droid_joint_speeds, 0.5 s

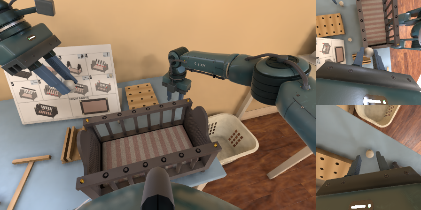R joints 87 6 -106 47 -81 76 -105, 598 -76 57, 0 -1 -100, -58 -81 0, 44. L joints 115 65 -95 111 -56 86 134, 391 215 301, -4 -40 -92, -100 9 0, 25. Torso joints 322. Base. Head 0 45. Camera 111 0 512, 71 0 -71, 0 -100 0

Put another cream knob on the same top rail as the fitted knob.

[-0.05, 0.02, -0.03, 0.07, -0.03, -0.07, 0.06, 0.60, 0.00, 0.00, 0.00, 0.00, 0.00, 0.00, 0.00, 1.00, 0.000, 0.000, 0.000, 0.000, 0.00, 0.00]
